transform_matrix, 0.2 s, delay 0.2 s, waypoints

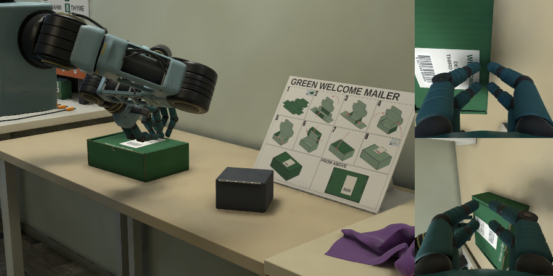R 420 -46 149, 78 8 -62, -61 -7 -79, 13, tips 19 -14 131, 19 15 131, -19 15 131, -19 -15 131. L 555 98 97, -1 1 -100, 99 11 0, 9, tips 19 12 131, 19 -13 131, -19 -11 131, -19 13 131. Base. Camera -565 -1401 524, 64 73 -23, 75 -66 -1
right matrix: 0.106 -0.612 0.784 0.420 -0.994 -0.066 0.083 -0.046 0.000 -0.788 -0.615 0.149; gripper: 0.013; thumb: 0.019 -0.014 0.131; index: 0.019 0.015 0.131; middle: -0.019 0.015 0.131; ring: -0.019 -0.015 0.131
left matrix: -0.110 0.994 -0.006 0.555 0.994 0.110 0.009 0.098 0.010 -0.005 -1.000 0.097; gripper: 0.009; thumb: 0.019 0.012 0.131; index: 0.019 -0.013 0.131; middle: -0.019 -0.011 0.131; ring: -0.019 0.013 0.131
base: 0.000 0.000 0.000

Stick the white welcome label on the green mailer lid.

right matrix: 0.106 -0.611 0.784 0.419 -0.994 -0.066 0.083 -0.046 0.001 -0.789 -0.615 0.149; thumb: 0.019 -0.015 0.131; index: 0.019 0.014 0.131; middle: -0.019 0.016 0.131
left matrix: -0.115 0.993 -0.006 0.508 0.993 0.115 0.000 0.095 0.000 -0.006 -1.000 0.106; thumb: 0.019 0.013 0.131; index: 0.019 -0.012 0.131; middle: -0.019 -0.013 0.131
